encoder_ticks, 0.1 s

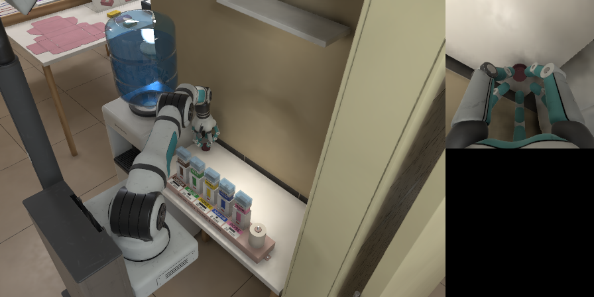R joints -37 74 49 -4 54 -36, 644 428 48, 6 -2 -100, 26 97 0, 41, tips 0 -29 147, 27 -9 147, 17 23 147, -17 23 146, -27 -9 147. Torso joints 785. Base. Camera -191 -551 1185, 51 53 -68, 74 -68 3
1625,2893,2604,2007,2666,1641,41,0,-29,147,27,-9,147,17,23,147,-17,23,146,-27,-9,147,785,0,0,2048

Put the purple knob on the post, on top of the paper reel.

1625,2912,2589,2007,2662,1641,42,0,-29,147,27,-9,147,17,23,147,-17,23,147,-27,-9,147,785,0,0,2048
